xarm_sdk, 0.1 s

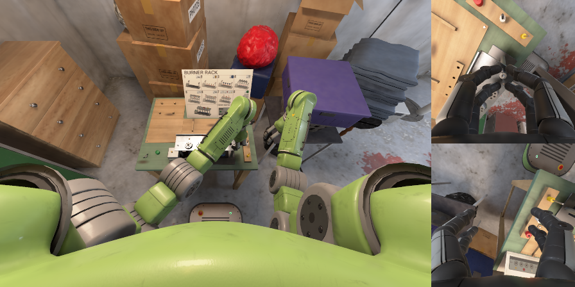R 489 -327 142, 0 0 -100, -35 94 0, 98, tips 18 -57 147, 18 56 147, -18 56 147, -18 -57 147. L 438 -97 161, 0 0 -100, -84 -54 1, 6, tips 18 11 146, 18 -10 146, -18 -11 146, -18 11 146. Base. Head 0 62. Camera 98 -2 801, 47 0 -88, 0 -100 0
right.set_servo_cartesian([488.6, -326.7, 142.1, 180.0, 0.0, -159.7])
right.set_gripper_position(658)
right.move_thumb(18.4, -57.2, 147.1)
right.move_index(18.4, 56.4, 147.2)
right.move_middle(-18.4, 56.4, 147.1)
right.move_ring(-18.4, -57.3, 146.7)
left.set_servo_cartesian([437.6, -97.4, 160.6, 179.7, -0.1, -57.6])
left.set_gripper_position(38)
left.move_thumb(18.4, 11.2, 146.1)
left.move_index(18.4, -10.3, 146.0)
left.move_middle(-18.4, -11.2, 146.5)
left.move_ring(-18.4, 10.9, 146.3)
base.move(0.0, 0.0, 0.0)
head.move(-0.1, 62.0)

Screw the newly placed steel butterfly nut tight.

right.set_servo_cartesian([488.5, -326.5, 142.3, 180.1, 0.0, -159.7])
right.set_gripper_position(661)
right.move_thumb(18.4, -57.2, 147.0)
right.move_index(18.4, 56.7, 147.1)
right.move_middle(-18.4, 56.7, 147.0)
right.move_ring(-18.4, -57.6, 146.7)
left.set_servo_cartesian([437.7, -97.4, 171.9, 179.7, 0.0, -46.6])
left.set_gripper_position(30)
left.move_thumb(18.1, 11.1, 146.0)
left.move_index(18.4, -9.6, 146.2)
left.move_middle(-18.4, -11.1, 146.5)
left.move_ring(-18.4, 9.9, 146.0)
base.move(-0.2, -0.1, 0.0)
